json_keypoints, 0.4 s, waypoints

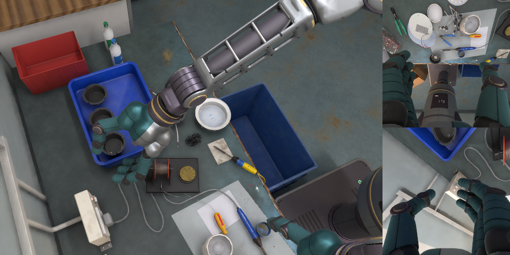R 968 -536 987, 65 -2 -76, -47 77 -43, 66, tips 0 -48 232, 37 46 234, 0 46 234, -37 46 234. L 650 -60 1068, -1 0 -100, 0 -100 0, 202, tips 0 120 232, 37 -117 234, 0 -117 234, -37 -117 234. Camera 950 -197 1867, -25 -35 -90, -90 42 8
{"right": {"points": [889.5, -533.7, 1077.4, 988.2, -568.8, 1004.9, 947.7, -502.8, 968.3], "thumb": [0.0, -48.3, 231.7], "index": [36.8, 46.0, 234.1], "middle": [0.0, 45.7, 234.4], "ring": [-36.8, 45.8, 234.2]}, "left": {"points": [651.0, -60.0, 1188.3, 650.3, -170.4, 1068.0, 650.4, 51.3, 1068.7], "thumb": [0.0, 119.6, 231.8], "index": [36.8, -116.9, 234.5], "middle": [0.0, -116.9, 234.5], "ring": [-36.8, -116.9, 234.5]}}

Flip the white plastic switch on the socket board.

{"right": {"points": [851.2, -533.4, 1123.0, 949.0, -567.2, 1048.6, 907.2, -501.1, 1013.1], "thumb": [0.0, -48.2, 231.6], "index": [36.9, 45.5, 234.0], "middle": [0.0, 45.8, 234.3], "ring": [-36.9, 45.4, 234.7]}, "left": {"points": [649.9, -59.1, 1188.8, 649.8, -169.8, 1068.7, 649.9, 51.9, 1068.9]}}
